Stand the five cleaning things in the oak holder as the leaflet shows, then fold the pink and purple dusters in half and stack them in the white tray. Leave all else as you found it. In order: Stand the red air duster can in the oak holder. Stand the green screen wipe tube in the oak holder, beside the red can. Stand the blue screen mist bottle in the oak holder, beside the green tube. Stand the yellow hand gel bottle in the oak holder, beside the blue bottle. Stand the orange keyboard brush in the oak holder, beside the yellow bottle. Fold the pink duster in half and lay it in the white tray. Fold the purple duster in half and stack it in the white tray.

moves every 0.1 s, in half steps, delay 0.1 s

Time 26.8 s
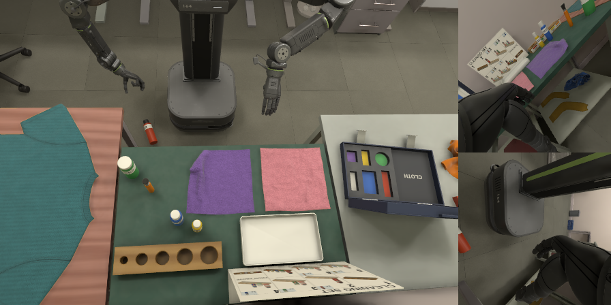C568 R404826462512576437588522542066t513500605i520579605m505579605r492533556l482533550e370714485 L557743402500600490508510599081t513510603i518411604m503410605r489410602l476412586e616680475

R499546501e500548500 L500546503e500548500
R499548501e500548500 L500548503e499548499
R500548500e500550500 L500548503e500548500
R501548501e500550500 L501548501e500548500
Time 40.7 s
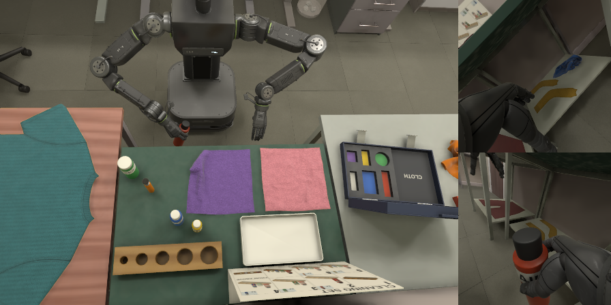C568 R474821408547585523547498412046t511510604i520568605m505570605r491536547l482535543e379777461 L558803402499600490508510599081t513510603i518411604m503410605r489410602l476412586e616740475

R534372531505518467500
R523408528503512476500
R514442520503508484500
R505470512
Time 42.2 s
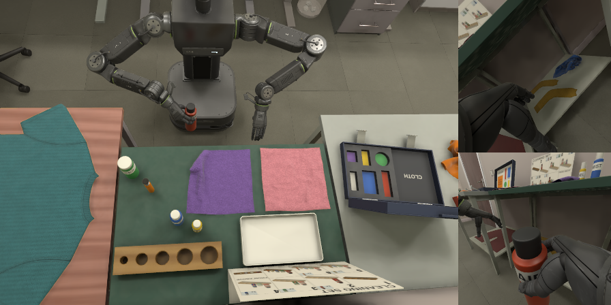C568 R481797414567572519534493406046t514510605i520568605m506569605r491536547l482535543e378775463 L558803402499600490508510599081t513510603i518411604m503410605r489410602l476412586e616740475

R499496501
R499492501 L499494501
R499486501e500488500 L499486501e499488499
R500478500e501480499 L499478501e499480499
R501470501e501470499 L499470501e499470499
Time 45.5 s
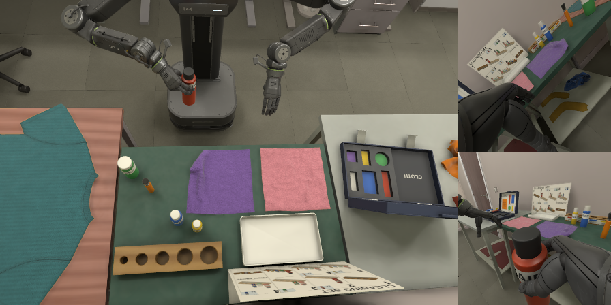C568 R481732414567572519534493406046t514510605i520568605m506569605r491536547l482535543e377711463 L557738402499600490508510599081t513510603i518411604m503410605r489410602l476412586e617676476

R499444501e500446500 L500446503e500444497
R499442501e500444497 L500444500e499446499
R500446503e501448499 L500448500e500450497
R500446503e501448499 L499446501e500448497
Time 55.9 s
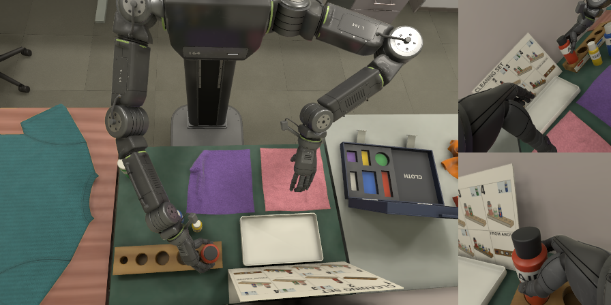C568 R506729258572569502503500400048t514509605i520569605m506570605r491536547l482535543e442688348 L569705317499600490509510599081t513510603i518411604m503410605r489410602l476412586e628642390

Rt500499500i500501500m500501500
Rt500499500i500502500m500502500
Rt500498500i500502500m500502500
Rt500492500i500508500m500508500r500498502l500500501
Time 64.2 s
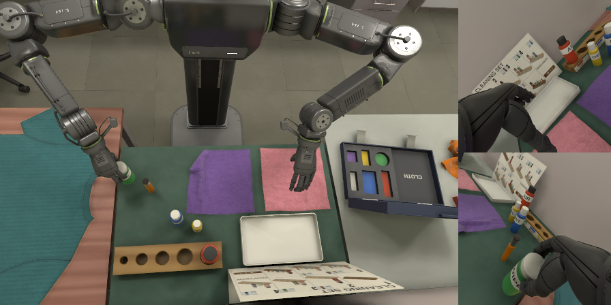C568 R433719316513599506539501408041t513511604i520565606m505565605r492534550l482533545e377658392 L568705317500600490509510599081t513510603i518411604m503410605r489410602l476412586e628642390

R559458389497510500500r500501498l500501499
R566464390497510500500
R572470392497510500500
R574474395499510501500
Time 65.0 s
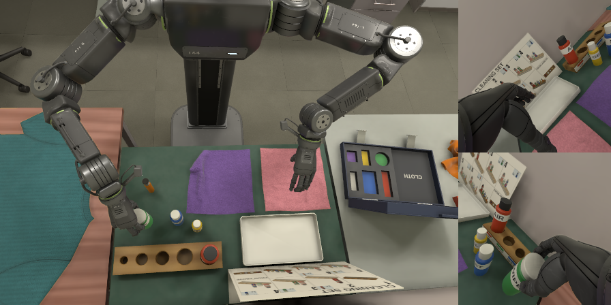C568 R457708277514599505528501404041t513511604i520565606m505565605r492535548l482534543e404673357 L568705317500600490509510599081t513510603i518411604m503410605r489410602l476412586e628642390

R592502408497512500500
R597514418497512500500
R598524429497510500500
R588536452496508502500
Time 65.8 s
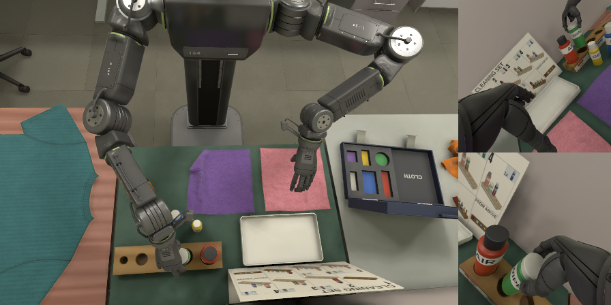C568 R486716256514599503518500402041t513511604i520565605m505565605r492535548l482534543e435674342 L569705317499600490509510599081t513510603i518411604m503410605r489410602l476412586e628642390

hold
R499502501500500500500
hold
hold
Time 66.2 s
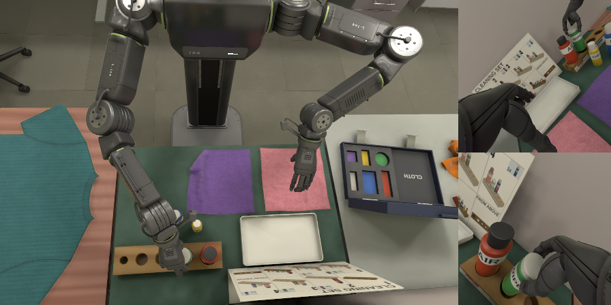C568 R486718256514599503518500402041t513511604i520565605m505565605r492535548l482534543e436674342 L569705317499600490509510599081t513510603i518411604m503410605r489410602l476412586e628642390

R497506503
R496518504
R496528504
R497532503
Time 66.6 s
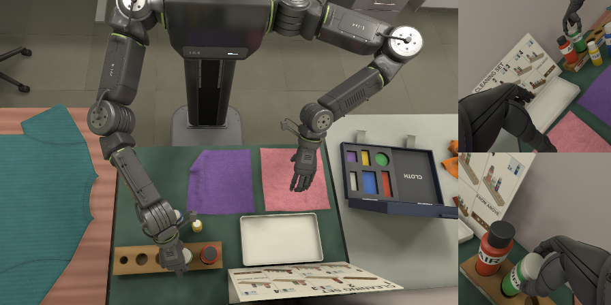C568 R486720256514599503518500402041t513511604i520565605m505565605r492535548l482534543e436675342 L569705317499600490509510599081t513510603i518411604m503410605r489410602l476412586e628642390

R497536503
R497540503
R499534504499500501500
R500526503
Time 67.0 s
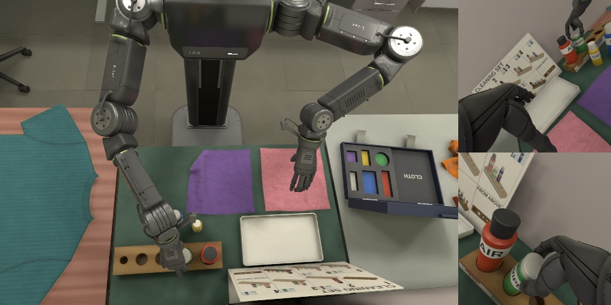C568 R486727256514599503518500402041t513511604i520565605m505565605r492535548l482534543e438678343 L569705317499600490509510599081t513510603i518411604m503410605r489410602l476412586e628642390

hold
R497504503
hold
hold
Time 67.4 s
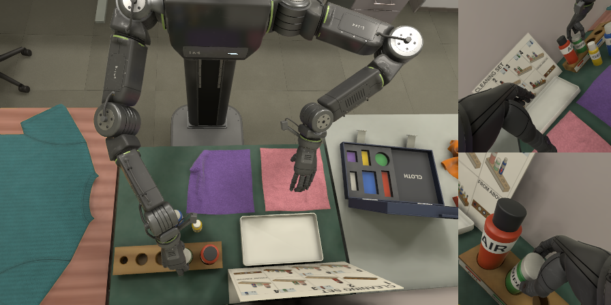C568 R486730256513599502518500402041t513511604i520565605m505565605r492535548l482534543e438679343 L569705317499600490509510599081t513510603i518411604m503410605r489410602l476412586e628642390

hold
Rt500512498i500494499m500494498
R499496501t499500500i500499500m500499500
R499494501t500499500i500501500m500501500
R499488501t500499500i500502500m500502500
R497468503t500499500i500503500m500502500
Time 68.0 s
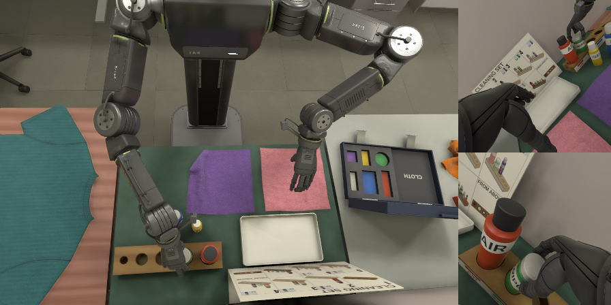C568 R486729256513599502518500402045t513509605i520566606m505566605r492535548l482534543e438678343 L569705317499600490509510599081t513510603i518411604m503410605r489410602l476412586e628642390

R499448504t500498500i500503500m500503500
R498440509t500493500i500508500m500508500r500500502l500500502e480476493
R497444516499500501500t500494500m500508500r500499503l500499503
R490446539499500504500t500496500l500499502
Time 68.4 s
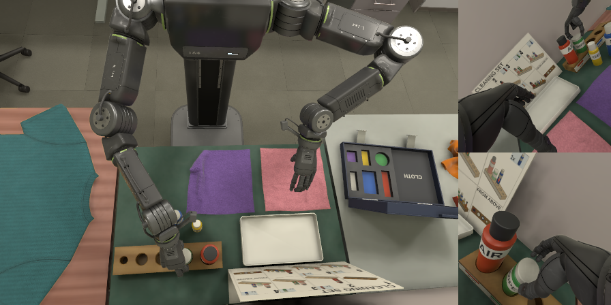C568 R486722256513599502518500402051t513506605i520571606m505570605r492535548l482534544e436676343 L569705317499600490509510599081t513510603i518411604m503410605r489410602l476412586e628642390

R483448568501500508500t500499500r500499505l500499504
R476454594499500510500
R474464608499500513500
R473480612499500513500r500500502l501500501
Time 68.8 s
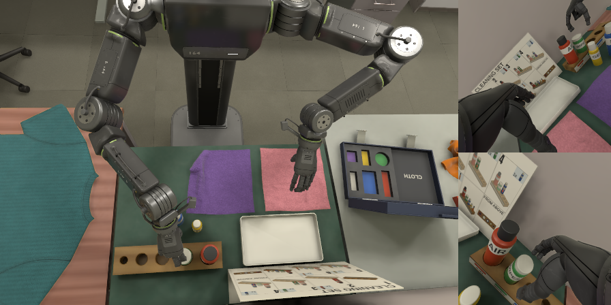C568 R484713266509600501518499402060t513502605i520575606m505575605r492533553l482533548e425675345 L569705317499600490509510599081t513510603i518411604m503410605r489410602l476412586e628642390

R475494606501500511500l501500501e433494534
R481510582501498508500e448484523
R486522555502500507500e467490516
R493528529502500504500e486500509
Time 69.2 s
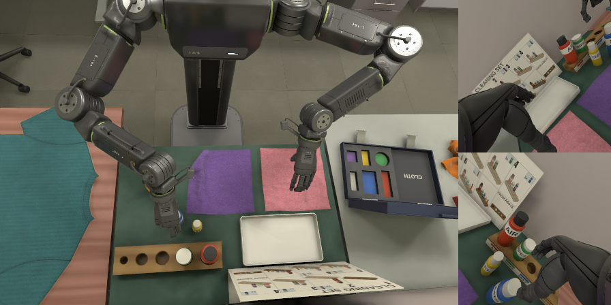C568 R479712285501600499518499402060t513502605i520575606m505575605r492533555l482532550e411674352 L569705317499600490509510599081t513510603i518411604m503410605r489410602l476412586e628642390

R497524513
R498516506
hold
hold
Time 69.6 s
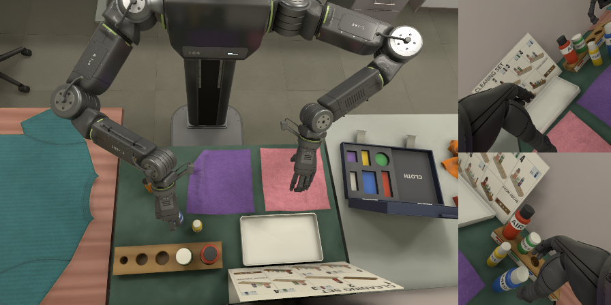C568 R478716287500600500518500402060t513502605i520575606m505576605r492533555l482533550e411675353 L569705317499600490509510599081t513510603i518411604m503410605r489410602l476412586e628642390

hold
R499514501t500503500i500498500m500497500
R499528501t500505500i500496500m500495500
R500540503i500496500
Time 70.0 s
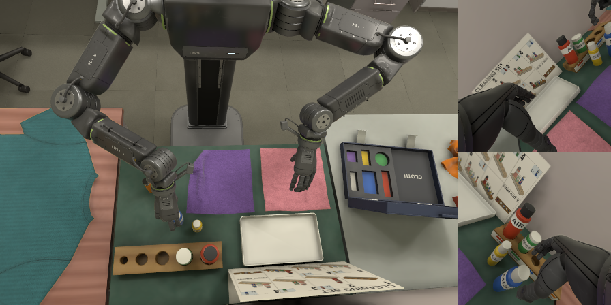C568 R478718287500600500518500402056t513505605i520574606m505573605r492533555l482533550e411676353 L569705317499600490509510599081t513510603i518411604m503410605r489410602l476412586e628642390

R500542503t500505500i500496500m500495500
R499538501t500504500i500496500m500495500
R499528501t500504500i500495500m500495500
R499514501t500504500i500495500m501495500
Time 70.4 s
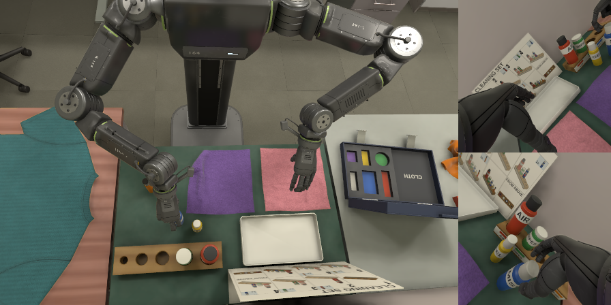C568 R478725287500600500518500402045t513510605i520568606m505567605r492533555l482533550e412679354 L569705317499600490509510599081t513510603i518411604m503410605r489410602l476412586e628642390

Rt500504500i500495500m501495500
Rt500504500i500495500m500495500
Rt500504500i500494500m500495500
Rt500504500i500494500m500495500
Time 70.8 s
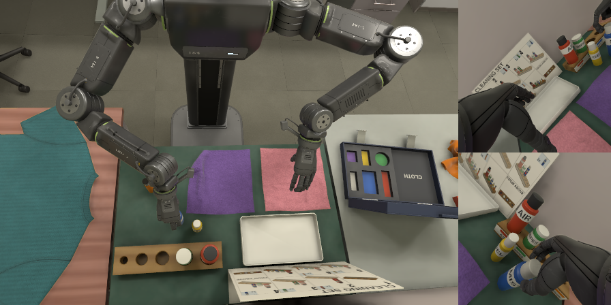C568 R478726287500600500518500402034t513515605i520562606m505561605r492533555l482533550e412679355 L569705317499600490509510599081t513510603i518411604m503410605r489410602l476412586e628642390

R499500501t500504500i500494500m500495500
Rt500505500i500494500m500495500
Rt500505500i500494500m500495500
Rt499500500m500499500
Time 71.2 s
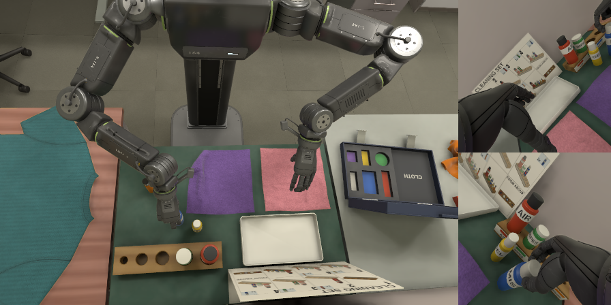C568 R478726287500600500518500402025t513518605i520556606m505556605r492533555l482533550e412679355 L569705317499600490509510599081t513510603i518411604m503410605r489410602l476412586e628642390

Rt500508498i499496498m500497498r500500499
Rt501518495i498493497m499493497r500500498l500500498
Rt503524492i498490496m499490496r500500497
Rt503522493l501500498
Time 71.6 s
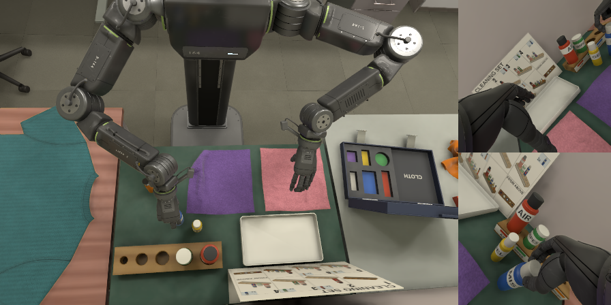C568 R478726287500600500518500402021t512520604i520554605m505555605r492533553l482533548e412679355 L569705317499600490509510599081t513510603i518411604m503410605r489410602l476412586e628642390

Ri499488496m500489496r500500498l501500498
Rr500500498
Rr500500498l500500498
hold
R497498503r500500498l500500498
hold
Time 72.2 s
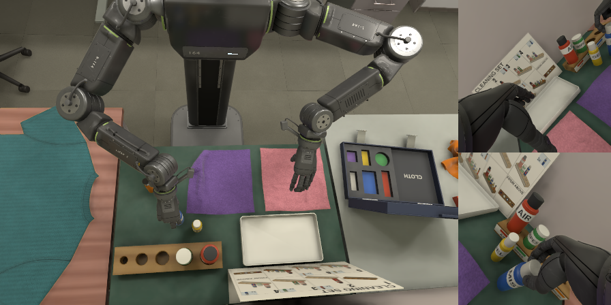C568 R478726287500600500518500402021t513521604i521554605m505554605r492533550l483533545e412679355 L569705317499600490509510599081t513510603i518411604m503410605r489410602l476412586e628642390

hold
Rr499501499l500501499
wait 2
R499480501r500501499l500501499
R497462500
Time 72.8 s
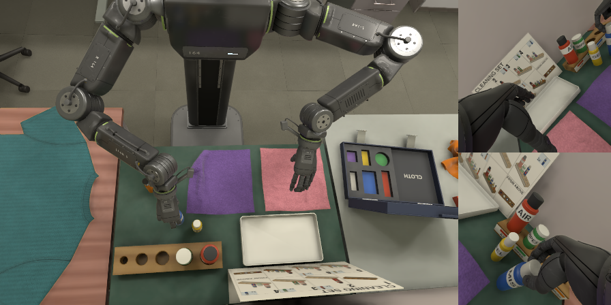C568 R478726287500600500518500402021t513521604i521554605m505554605r491534548l482534543e412679355 L569705317499600490509510599081t513510603i518411604m503410605r489410602l476412586e628642390

R495446490
R492438479
R486434455
R478434432
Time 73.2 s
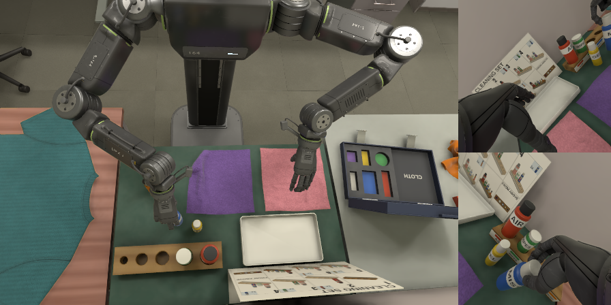C568 R477716283500600500518500402021t513521604i521554605m505554605r492535548l482534543e412675352 L569705317499600490509510599081t513510603i518411604m503410605r489410602l476412586e628642390

R469442411r500501499l500501500e529462464
R467456401e536462462
R466474400
R467490404
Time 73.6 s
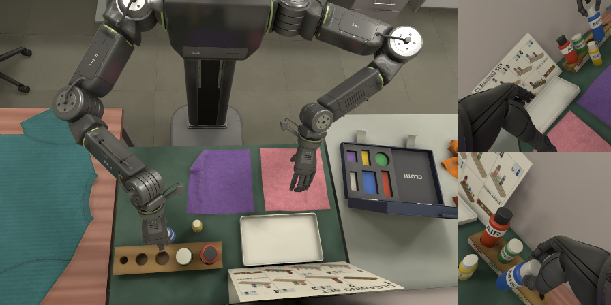C568 R471708266500600501518501402021t513521604i521554605m505554605r492536547l482535543e417669346 L569705317499600490509510599081t513510603i518411604m503410605r489410602l476412586e628642390

R474508426
R483520453
R490526478
R494522492
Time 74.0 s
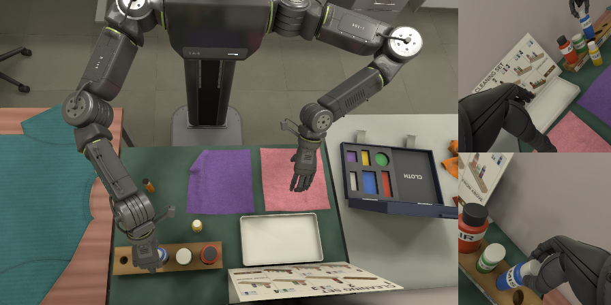C568 R468710256500600501518501402021t513521604i521554605m505554605r492536547l482535543e424668343 L569705317499600490509510599081t513510603i518411604m503410605r489410602l476412586e628642390

R497514500
hold
R500500503
hold
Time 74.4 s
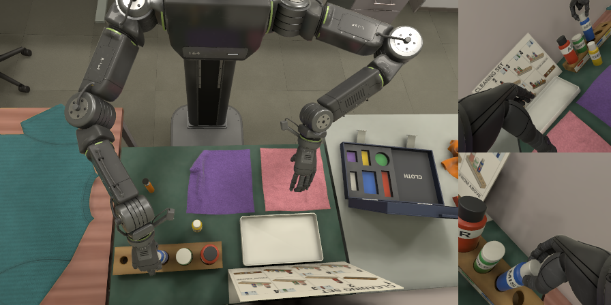C568 R468712255500600500518500402021t513521604i521554605m505554605r492536547l482535543e424669343 L569705317499600490509510599081t513510603i518411604m503410605r489410602l476412586e628642390

hold
R500506503499500501500
R501514501499500504500
R501522501
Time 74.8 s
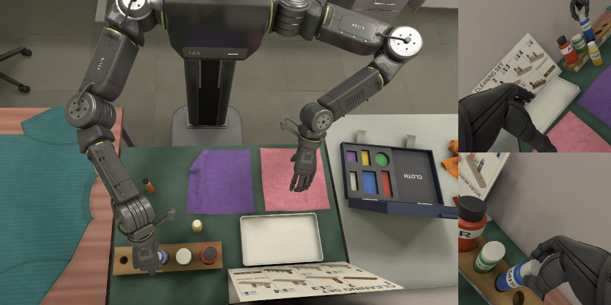C568 R468714255499600500518500402021t513521604i521554605m505554605r492536547l482535543e425669343 L569705317499600490509510599081t513510603i518411604m503410605r489410602l476412586e628642390

R500524503
R499534504
R499542504
R499540501
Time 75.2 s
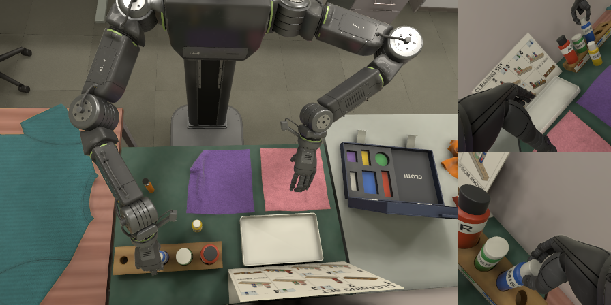C568 R468720255498600500518500402021t513521604i521554605m505554605r492536547l482535543e426672344 L569705317499600490509510599081t513510603i518411604m503410605r489410602l476412586e628642390

R499530501
R499516501
hold
hold
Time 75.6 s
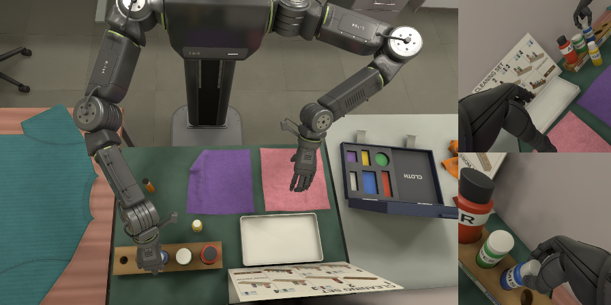C568 R468724255498600500518500402021t513521604i521554605m505554605r492536547l482535543e427673344 L569705317499600490509510599081t513510603i518411604m503410605r489410602l476412586e628642390

hold
Rt501511498i498494499m500494498
R500496503t499500500i500499500m500499500
R499492504t500499500i500501500m500501500
R497488503t500499500i500502500m500502500
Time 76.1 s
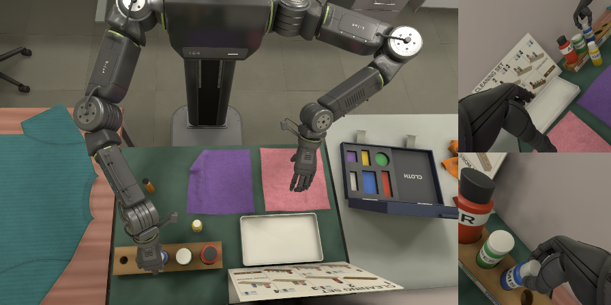C568 R468724255498600500518500402024t513518605i521555606m505555605r492536547l482535543e427673344 L569705317499600490509510599081t513510603i518411604m503410605r489410602l476412586e628642390

R497470503t500499500i500502500m500502500
R500452503t500498500i500503500m500503500
R506444511t500493500i500509500m500509500r500500502l500498502
R520446520t500489500i500514500m500514500r500499503l500499502e489478498
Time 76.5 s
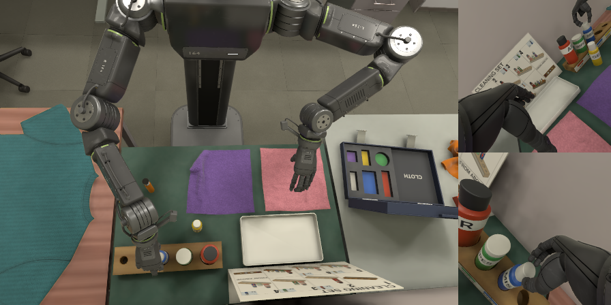C568 R468718255498600500518500402029t513517604i521558606m505558605r492536547l482535543e426672344 L569705317499600490509510599081t513510603i518411604m503410605r489410602l476412586e628642390

R541458541t500491500i499512500r500498504l500498505e486486501
R563468564t500495500r500499505l500500503
R581484580501500499500l500500502
R589498587r500500503l501500501
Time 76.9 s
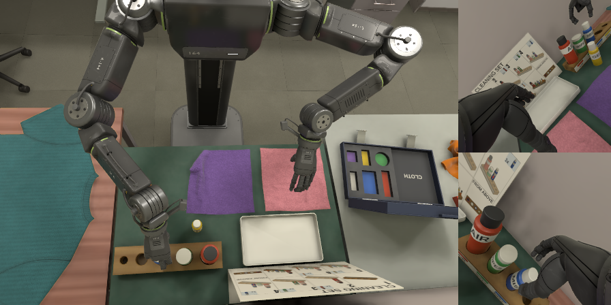C568 R478711265498600499518500402052t513507605i520571606m505571605r492534553l481534547e423670344 L569705317499600490509510599081t513510603i518411604m503410605r489410602l476412586e628642390

R589516587r500500502l501499503
R581530580503498497500l500500501
R562538563r500500501l500500501
R538542542l500500501
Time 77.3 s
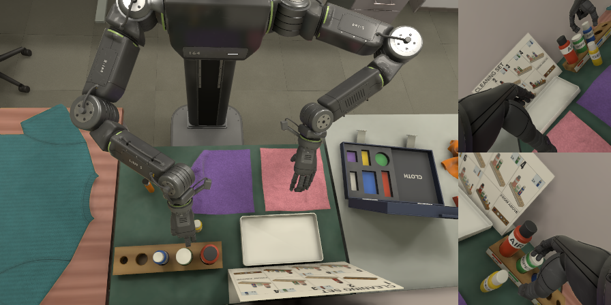C568 R492715278499600500518500402052t513507605i520571606m505571605r492534555l482533549e426675345 L569705317499600490509510599081t513510603i518411604m503410605r489410602l476412586e628642390

R520536523
R506528511
R499516504
hold
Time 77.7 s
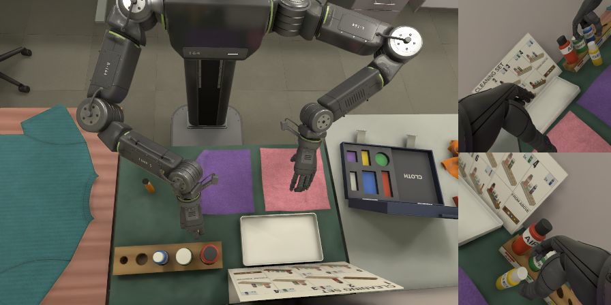C568 R495721281500600501518501402052t513507605i520571606m505571605r492534555l482533550e427678346 L569705317499600490509510599081t513510603i518411604m503410605r489410602l476412586e628642390

R499500501
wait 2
R499514501t500505500i500496500m500495500
R499528501
R497540503t500505500i500496500m500495500e506512505
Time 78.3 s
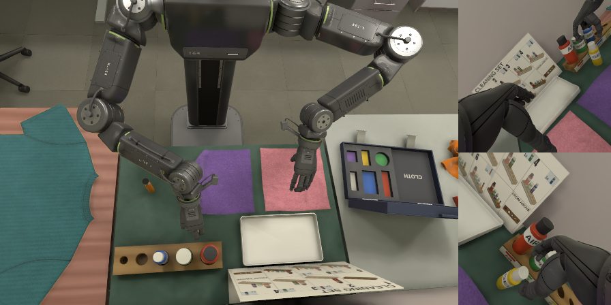C568 R495722281500600501518501402047t513509605i520569606m505569606r492534555l482533550e427679346 L569705317499600490509510599081t513510603i518411604m503410605r489410602l476412586e628642390

R497542503t500504500i500495500m500495500e506512505
R497538503t500504500i500495500m500495500e506512505
R499528501t500504500i500495500m500495500e504510504
R499516501t500504500i500494500m500494500
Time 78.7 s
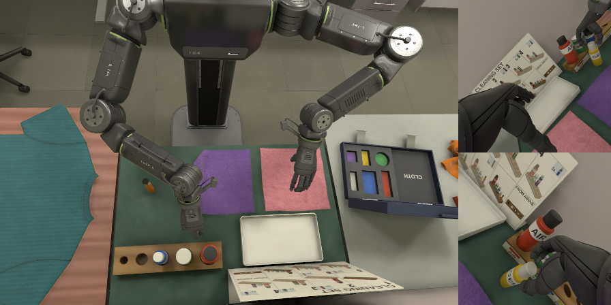C568 R495729281499600501518501402038t513513605i520564606m505563606r492534555l482533550e428681347 L569705317499600490509510599081t513510603i518411604m503410605r489410602l476412586e628642390

Rt500504500i500494500m500494500
Rt500505500i500494500m500494500
Rt500505500i500494500m500494500
Rt500505500i500494500m500494500
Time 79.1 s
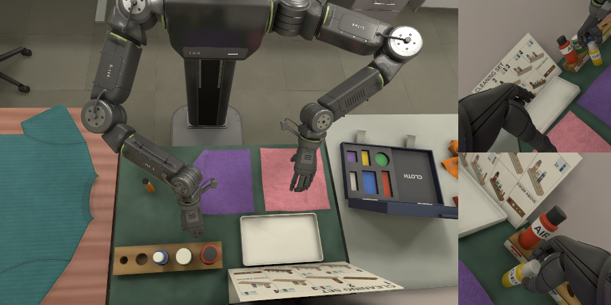C568 R495731281500600501518501402024t513519605i520556606m505555606r492534555l482533550e428682348 L569705317499600490509510599081t513510603i518411604m503410605r489410602l476412586e628642390

Rt500505500i500494500m500494500
Rt500501500m500499500
Rt500510497i499495498m500496497r500500499l500500499
Rt501519495i499492497m500492496r500500497l501500498
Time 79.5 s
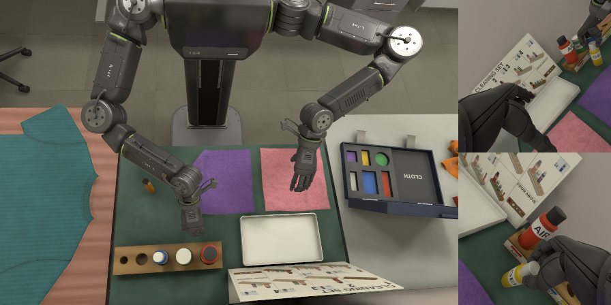C568 R495731281500600500518501402019t513520605i520552606m505552606r492534555l482533550e428682348 L569705317499600490509510599081t513510603i518411604m503410605r489410602l476412586e628642390

Rt502522493i498491496m500491495
Rt502520494m499491496l501500498
Rt502521493i498489496m499489496r500500498l500500498
Rr500500498l500500498
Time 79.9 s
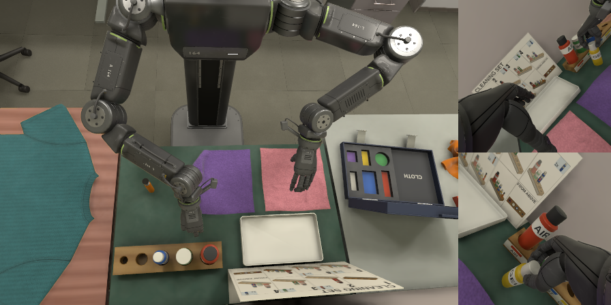C568 R495731281500600501518501402017t513522605i520552605m505552605r492534553l483533548e428682348 L569705317499600490509510599081t513510603i518411604m503410605r489410602l476412586e628642390

Rr500500498l500500498
hold
R499494501t503522492i498488496m500489495r500500498l500501498
R496480502t503523492r500500498
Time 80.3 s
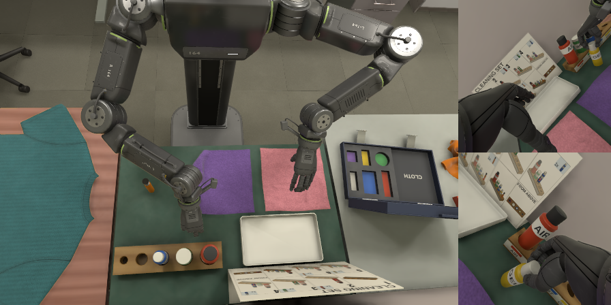C568 R495731281500600501518501402016t513523604i520552605m505551606r492534550l482533545e428682348 L569705317499600490509510599081t513510603i518411604m503410605r489410602l476412586e628642390

R492462501l500501498
R477448499r500501499
R457440494
R427438489
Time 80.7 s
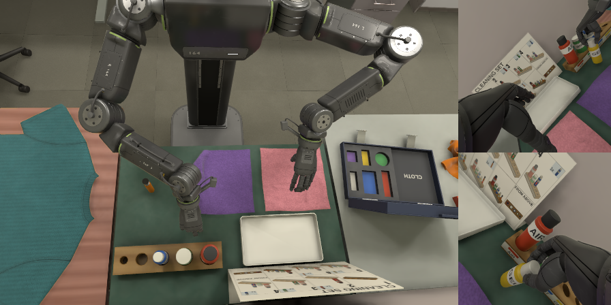C568 R494726281500600500518500402016t513523605i521552605m506551606r492534548l482534543e427680347 L569705317499600490509510599081t513510603i518411604m503410605r489410602l476412586e628642390

R404440484r499501499l500501499
R388446476e429460520
R384456472
R382464465
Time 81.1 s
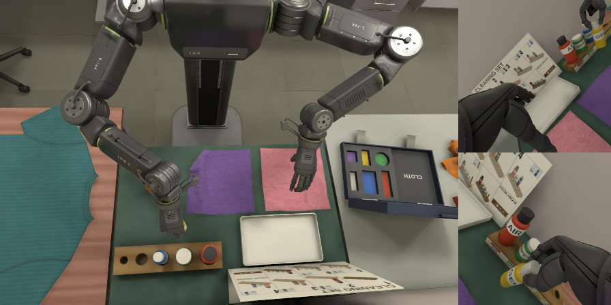C568 R477715277500600500518500402016t513523605i521552606m506551606r491535547l482535543e413672350 L569705317499600490509510599081t513510603i518411604m503410605r489410602l476412586e628642390

R386474457
R396484451
R413492447
R437502447
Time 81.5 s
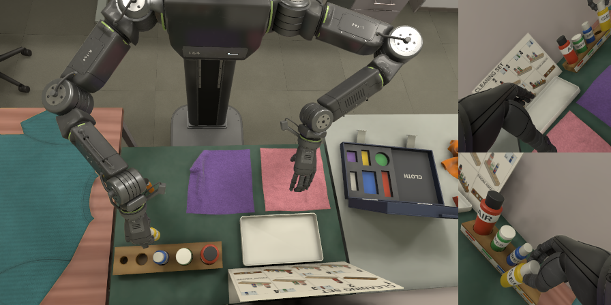C568 R457711269500600501519501402016t513523605i521552606m506551606r491535547l482535542e408669352 L568705317499600490509510599081t513510603i518411604m503410605r489410602l476412586e628642390

R460510449
R484522446
R501528445
R509528460
